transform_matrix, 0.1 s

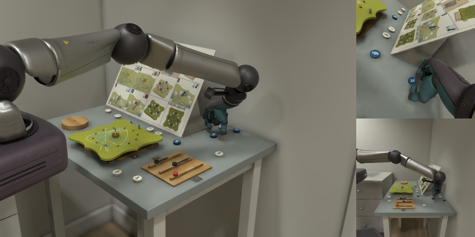R 717 -79 15, 0 0 -100, 41 91 -1, 20, tips 16 22 106, 17 71 108, 6 44 74, -10 40 66, -22 39 60. Base. Camera -263 -646 507, 75 55 -37, 59 -81 2
matrix: -0.911 0.412 -0.004 0.717 0.412 0.911 -0.004 -0.079 0.002 -0.005 -1.000 0.015; gripper: 0.020; thumb: 0.016 0.022 0.106; index: 0.017 0.071 0.108; middle: 0.006 0.044 0.074; ring: -0.010 0.040 0.066; little: -0.022 0.039 0.060
base: 0.000 0.000 0.000

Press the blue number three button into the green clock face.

matrix: -0.911 0.412 0.003 0.717 0.412 0.911 0.005 -0.079 -0.001 0.006 -1.000 0.002; gripper: 0.021; index: 0.016 0.072 0.108; little: -0.021 0.039 0.060
